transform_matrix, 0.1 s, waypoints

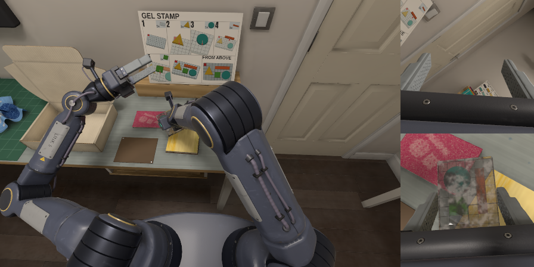R 548 166 66, 53 37 -76, 57 -82 -1, 76. L 514 181 362, 52 -82 23, -63 -19 75, 94. Base. Camera 46 6 682, 58 3 -81, 5 -100 0
right matrix: 0.628 0.568 0.532 0.548 0.427 -0.823 0.375 0.166 0.651 -0.008 -0.759 0.066; gripper: 0.076
left matrix: 0.574 -0.632 0.520 0.514 0.538 -0.188 -0.822 0.181 0.618 0.751 0.232 0.362; gripper: 0.094
base: 0.000 0.000 0.000

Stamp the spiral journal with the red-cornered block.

right matrix: 0.713 0.355 0.605 0.528 0.267 -0.935 0.234 0.126 0.648 -0.005 -0.761 0.067; gripper: 0.066
left matrix: 0.577 -0.630 0.519 0.514 0.541 -0.181 -0.821 0.181 0.611 0.755 0.237 0.362
base: 0.000 0.000 -0.001
